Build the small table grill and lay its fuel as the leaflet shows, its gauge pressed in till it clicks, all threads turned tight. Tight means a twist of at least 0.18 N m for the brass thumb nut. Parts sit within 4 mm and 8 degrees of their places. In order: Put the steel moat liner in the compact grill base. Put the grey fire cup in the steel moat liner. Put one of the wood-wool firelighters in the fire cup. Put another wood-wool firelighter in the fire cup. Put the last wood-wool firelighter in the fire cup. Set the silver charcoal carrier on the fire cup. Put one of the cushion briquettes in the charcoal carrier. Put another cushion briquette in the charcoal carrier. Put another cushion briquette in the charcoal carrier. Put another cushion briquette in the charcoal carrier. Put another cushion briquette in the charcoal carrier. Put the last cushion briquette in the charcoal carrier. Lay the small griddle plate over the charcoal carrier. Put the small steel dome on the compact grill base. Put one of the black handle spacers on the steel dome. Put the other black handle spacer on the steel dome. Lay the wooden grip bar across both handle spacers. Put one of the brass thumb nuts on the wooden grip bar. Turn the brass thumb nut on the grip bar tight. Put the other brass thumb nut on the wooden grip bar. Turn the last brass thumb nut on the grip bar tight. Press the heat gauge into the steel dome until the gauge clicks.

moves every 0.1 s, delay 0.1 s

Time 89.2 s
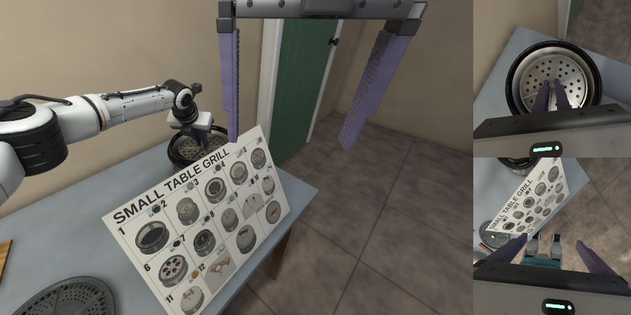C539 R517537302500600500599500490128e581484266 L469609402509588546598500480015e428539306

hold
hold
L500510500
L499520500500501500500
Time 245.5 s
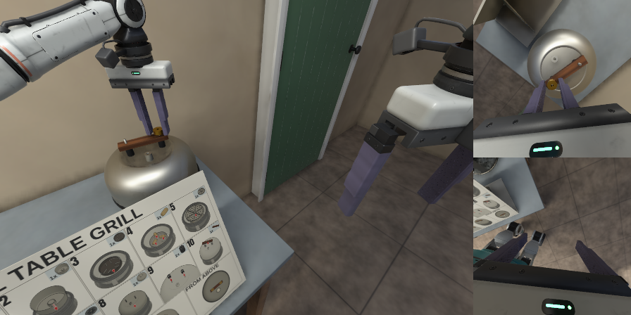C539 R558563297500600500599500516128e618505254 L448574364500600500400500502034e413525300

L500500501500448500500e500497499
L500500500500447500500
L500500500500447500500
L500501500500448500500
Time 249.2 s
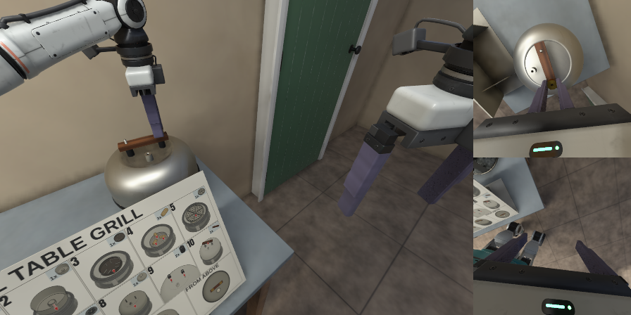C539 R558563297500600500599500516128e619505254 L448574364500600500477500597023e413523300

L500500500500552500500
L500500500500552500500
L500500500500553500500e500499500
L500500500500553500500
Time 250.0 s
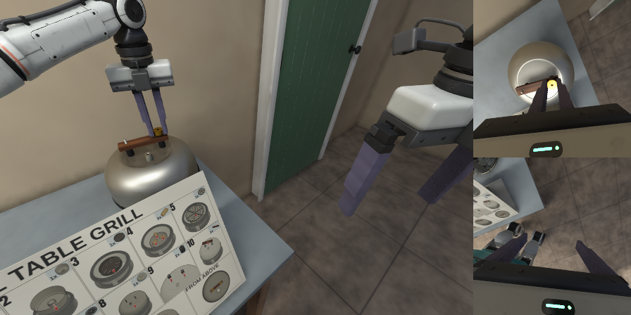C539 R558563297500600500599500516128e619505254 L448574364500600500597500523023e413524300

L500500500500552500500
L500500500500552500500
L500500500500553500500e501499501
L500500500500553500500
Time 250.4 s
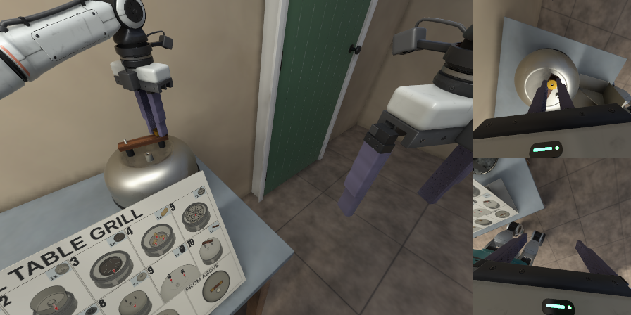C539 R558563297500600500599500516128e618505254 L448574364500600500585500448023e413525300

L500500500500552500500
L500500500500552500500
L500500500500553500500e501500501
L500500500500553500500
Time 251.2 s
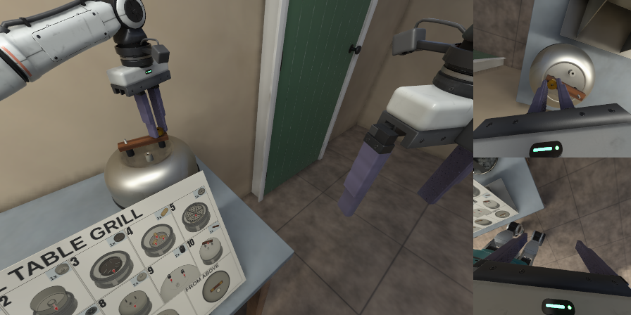C539 R558563297500600500599500516128e619505254 L448574364500600500447500415023e413525300

L500499500500552500500
L500499500500552500500e500498499
L500499500500553500500
L500499500500553500500
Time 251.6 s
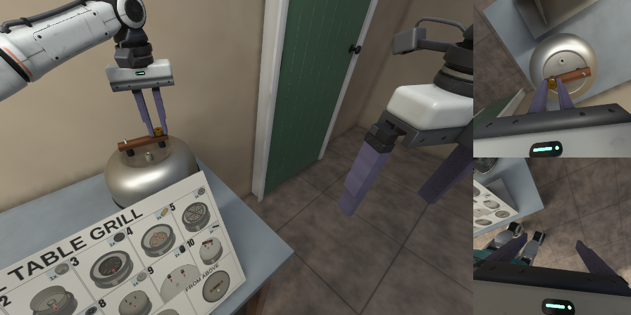C539 R558563297500600500599500516128e618505254 L448574364500600500403500477023e413525300

L500499500500549500511
L500499500500530500500
L500499500500511500500
hold
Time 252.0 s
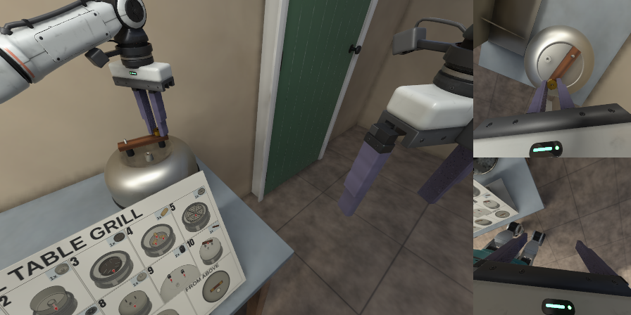C539 R558563297500600500599500516128e618505254 L448574364500600500406500533034e413526301

hold
hold
L500501499500478500500
L500501499500456500500e498498499
L500500500500448500500
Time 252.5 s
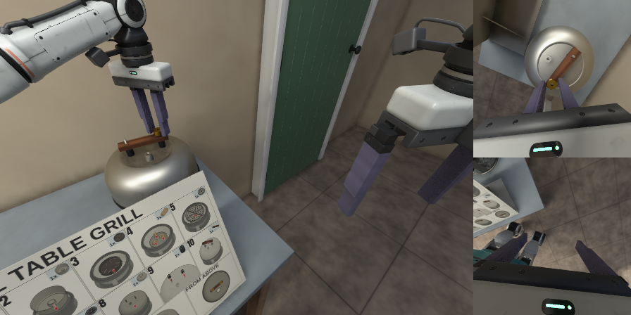C539 R558563297500600500599500516128e618505254 L448574364500600500402500521034e413526301

L500499501500448500500
L500500500500448500500
L500500500500447500500e499498499
L499500500500447500500
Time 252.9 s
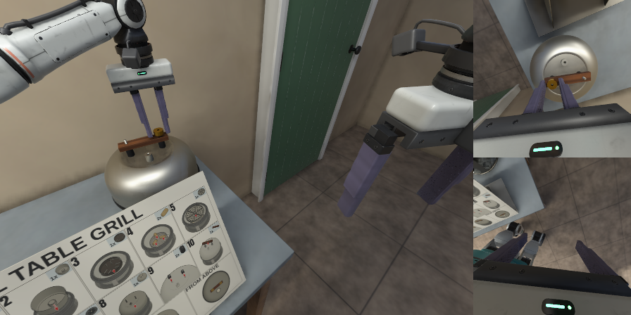C539 R558563297500600500599500516128e618505254 L448574364500600500415500447034e413526301

L499500500500448500500
L500500500500448500500e500499500
L500500500500448500500
L500500500500448500500
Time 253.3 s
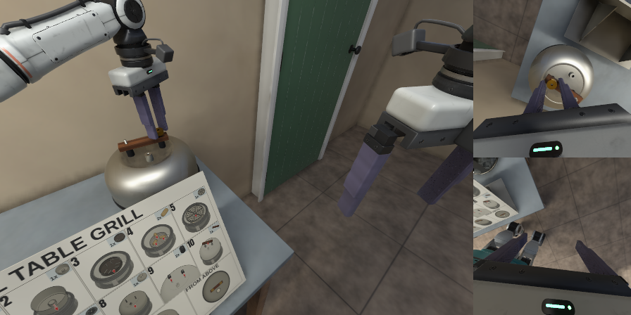C539 R558563297500600500599500516128e619505254 L448574364500600500478500402034e413525300

L500500500500447500500e501496500
L500500500500447500500
L500499500500448500500
L500500500499448500500
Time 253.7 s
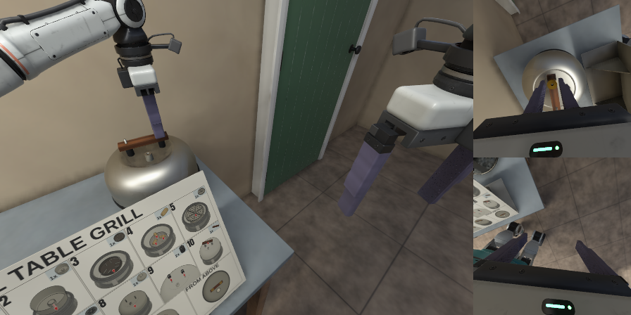C539 R558563297500600500599500516128e618505254 L448574365500600501554500416034e413524300

L500501500499448500500
L500501499500448500500e499498500
L500500499500448500500
L500499500500447500500
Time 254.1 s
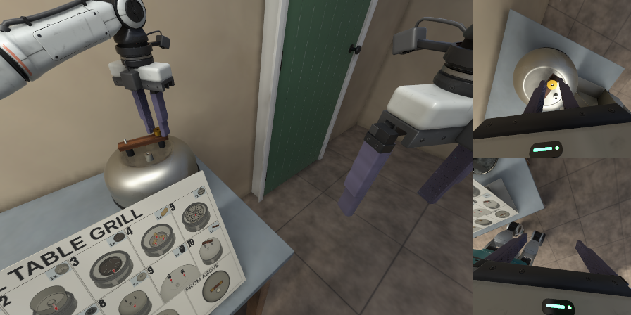C539 R558563297500600500599500516128e618505254 L448574364500600500598500478034e413524300

L500500500500447500500
L500500500500448500500e499496498
L500500500500448500500
L500500500500447500500
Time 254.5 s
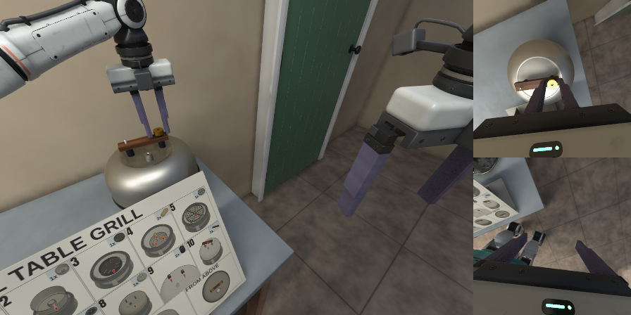C539 R558563297500600500599500516128e618505254 L448574364500600500585500553034e413523300

L500500500500447500500
L500500500500448500500
L500500500501448500500e499497500
L500500500501448500500
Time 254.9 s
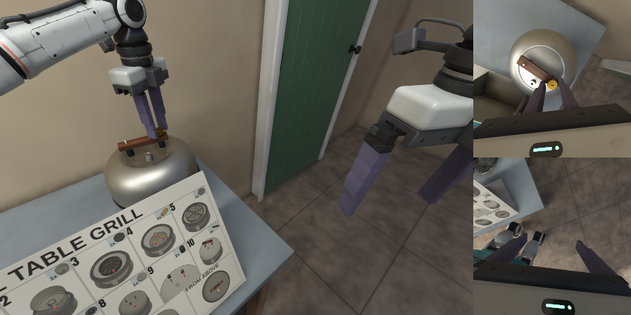C539 R558563297500600500599500516128e618505254 L448574364500600500522500598034e413524300

L500500500500451500500
L500500500500469500500
L500500500500489500500
hold
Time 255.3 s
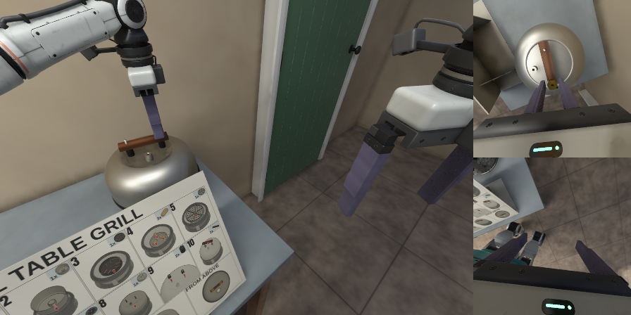C539 R558563297500600500599500516128e618505254 L448574364500600500458500591034e413523300

L500500500500500500482
hold
hold
hold
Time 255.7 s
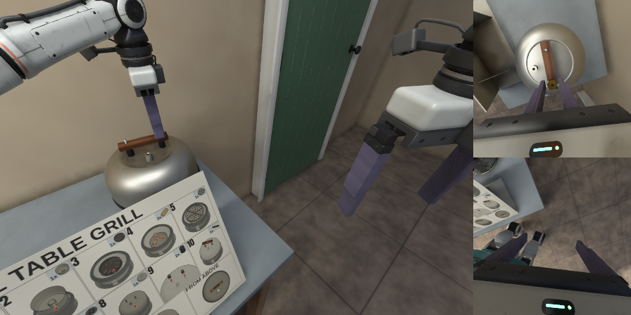C539 R558563297500600500599500516128e618505254 L448574364500600500456500590028e413523300

hold
hold
L500500500500504500500
L500500500500522500490
L500500500500542500500e500498500
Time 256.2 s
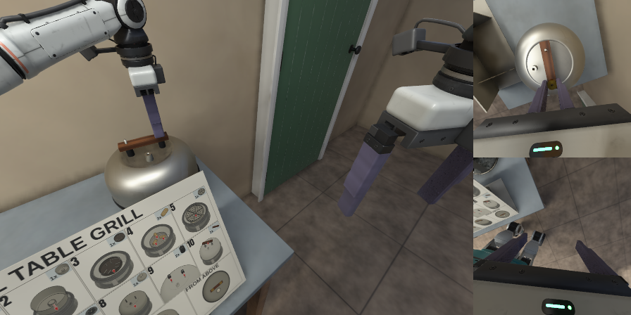C539 R558563297500600500599500516128e619505254 L448574364500600500458500591023e413523300

L500500500500551500500
L500500500500552500500
L500500500500552500500
L500500500500552500500
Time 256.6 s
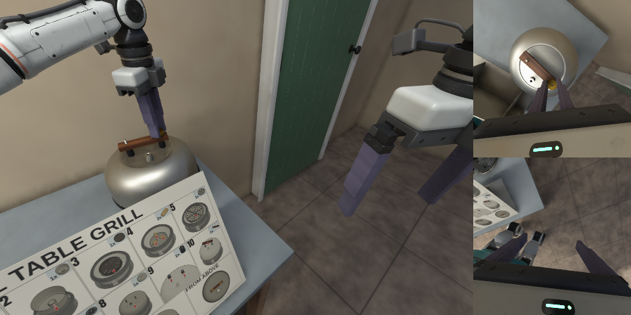C539 R558563297500600500599500516128e618505254 L448574364500600500526500597023e413523300

L500500500500552500500e501499501
L500500500500552500500
L500500500500553500500
L500500499500553500500
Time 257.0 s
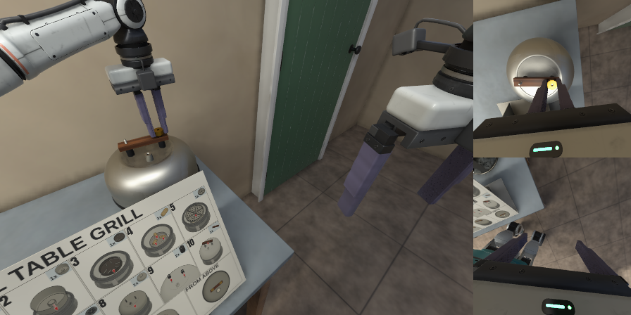C539 R558563297500600500599500516128e618505254 L448574365500600500586500551023e413524300

L500500499500552500500e500497500
L500499500500552500500
L500499500500552500500
L500499500500552500500
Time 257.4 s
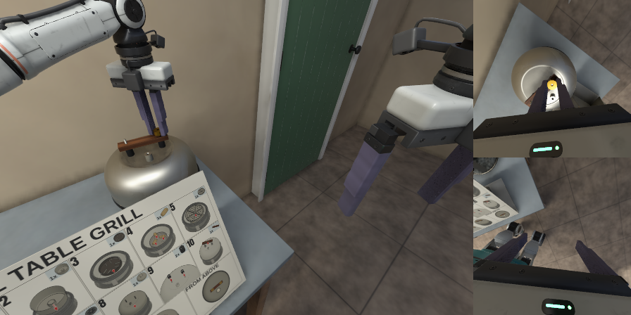C539 R558563297500600500599500516128e618505254 L448574364500600500597500475023e413524300

L500499500500553501500
L499499500500553501500e501499500
L499499500500552500500
L499499500500552500500
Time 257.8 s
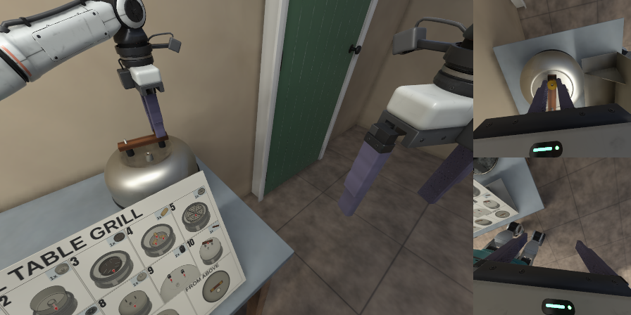C539 R558563297500600500599500516128e618505254 L448574364500600500550500413023e413525300

L500499500500552501500
L500499500500552500500e500497499
L500499500500552500500
L500499500500553500500
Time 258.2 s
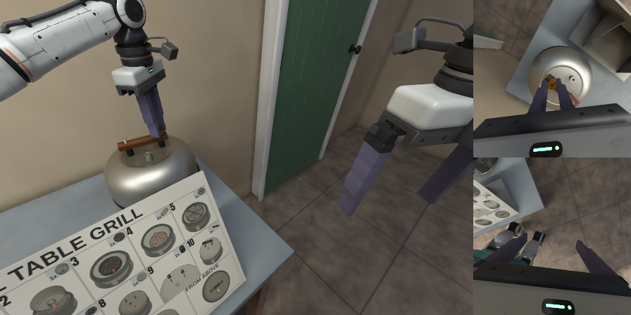C539 R558563297500600500599500516128e618505254 L448574364500600500475500403023e413525300

L500499500500553500500
L500499500500552500500
L500499500500552500500e499498498
L500499500500553500500
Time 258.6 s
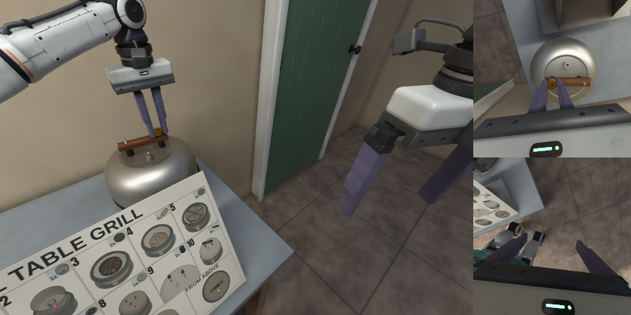C539 R558563297500600500599500516128e618505254 L448574364500600500419500441023e413526300

L500499500500553500500
L500499500500549500511
L500499500500530500500
L501499500500511500500
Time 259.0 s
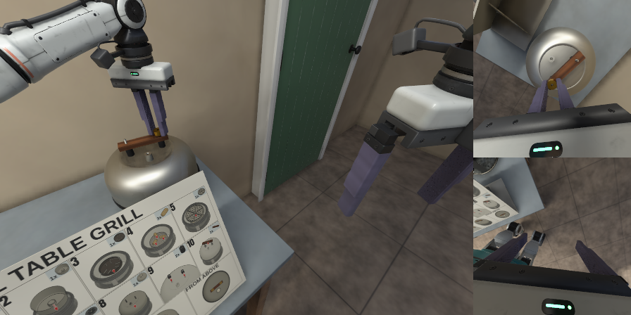C539 R558563297500600500599500516128e619505254 L448574364500600500403500523023e413526300

hold
L500500499
hold
hold
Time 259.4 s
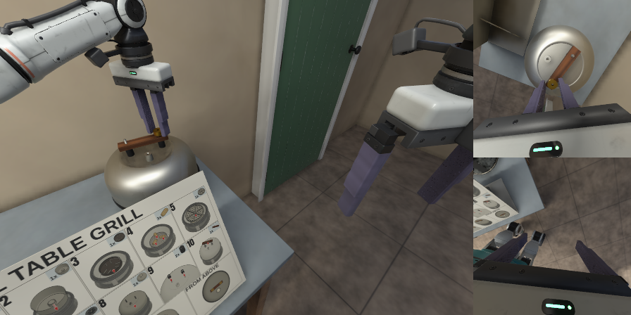C539 R558563297500600500599500516128e618505254 L448574364500600500406500533034e413526301

hold
L500500500500478500500
L500500500500456500500e499496498
L500500500500448500500
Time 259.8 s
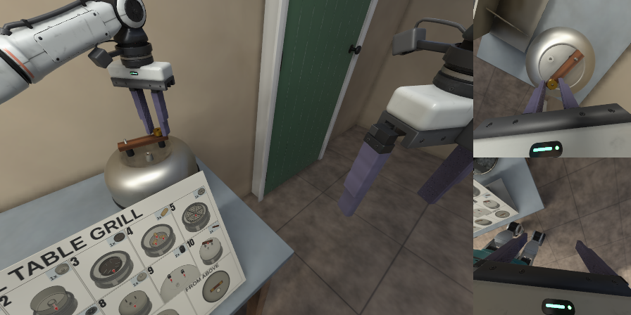C539 R558563297500600500599500516128e618505254 L448574364500600500401500511034e413526301

L500500500500448500500
L500500500500448500500
L500500500500447500500
L500500500500447500500e499498499
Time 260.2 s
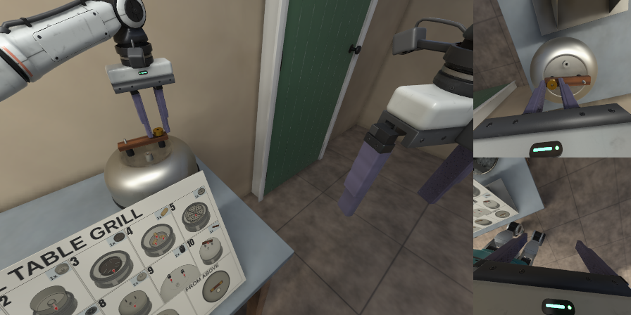C539 R558563297500600500599500516128e618505254 L448574364500600500422500438034e413525300

L500500500500448500500
L500500500500448500500
L500500500500448500500
L500500500500448500500e501497501
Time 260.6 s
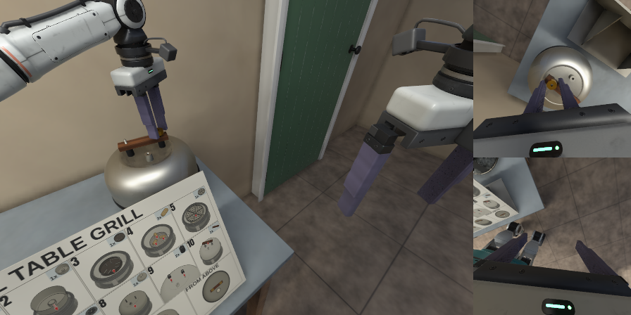C539 R558563297500600500599500516128e618505254 L448574364500600500489500401034e413525300

L500500500500447500500
L500500500500447500500
L500500500500448500500
L500500500500448500500e501497500
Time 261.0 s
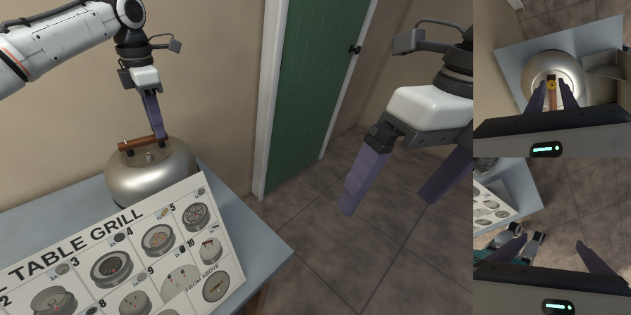C539 R558563297500600500599500516128e618505254 L448574364500600500562500422034e413525300

L500500500500448500500
L500499500500448500500
L500500500500447500500
L500501500500447500500e500498500
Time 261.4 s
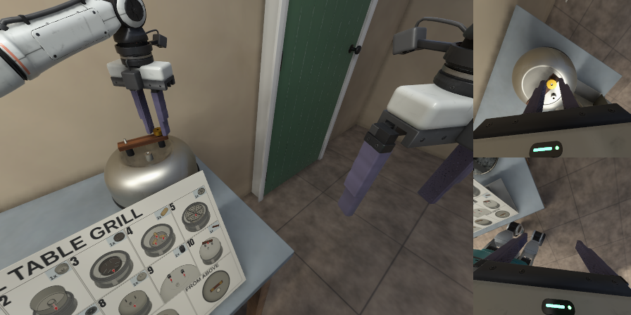C539 R558563297500600500599500516128e618505254 L448574364500600500599500489034e413524300

L500500500500448499500
L500499500500448499500
L500501500500448500500e500498499
L500501500500448500500
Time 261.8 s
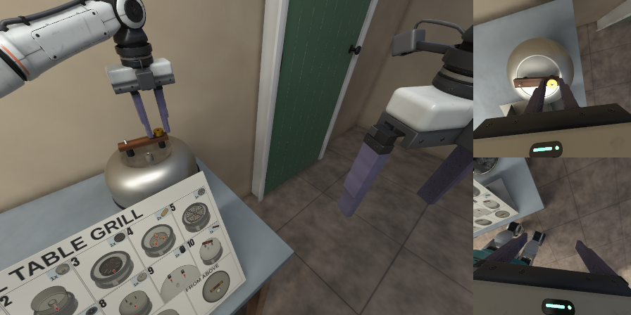C539 R558563297500600500599500516128e619505254 L448574364500600500578500562034e413524300

L500499500500448500500
L500499500500447500500
L500500500500447500500e500498499
L500500500500448500500
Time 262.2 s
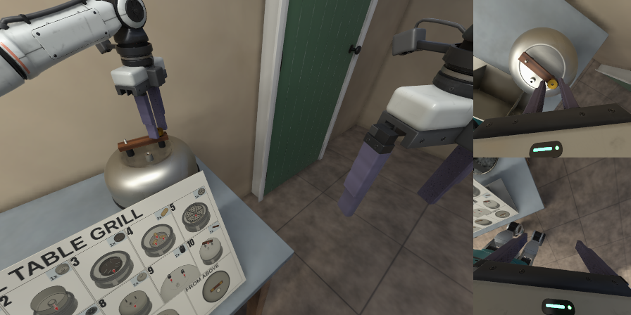C539 R558563297500600500599500516128e619505254 L448574364500600500511500599034e413523300

L500500500500451500500
L500500500500469500500
hold
hold
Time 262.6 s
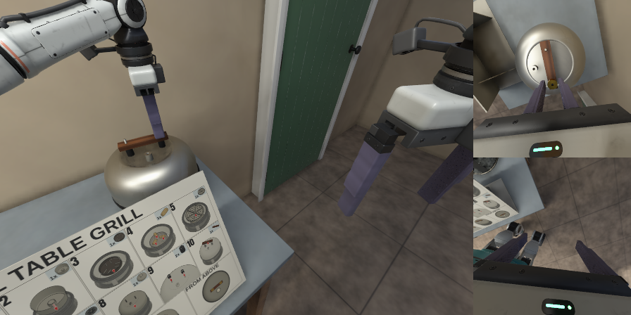C539 R558563297500600500599500516128e618505254 L448574364500600500456500590034e413523300

L500500500501500500482
hold
hold
hold
